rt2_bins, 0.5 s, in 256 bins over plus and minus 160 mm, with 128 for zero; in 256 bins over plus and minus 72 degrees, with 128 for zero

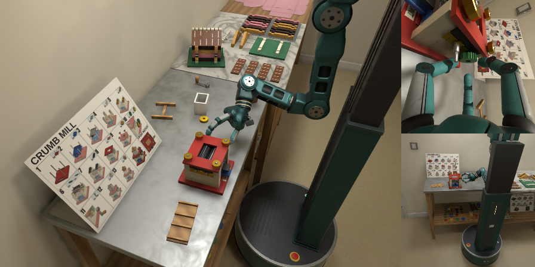R 357 232 942, 51 80 -33, 78 -27 56, 38, tips 0 -31 152, 27 15 152, -17 10 149. Base. Camera 89 965 1700, 28 -67 -69, -92 -39 0

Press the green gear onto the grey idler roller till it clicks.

0 128 127 128 128 128 128 194 128 132 128 124 126 128 129 128 130 128 128 128
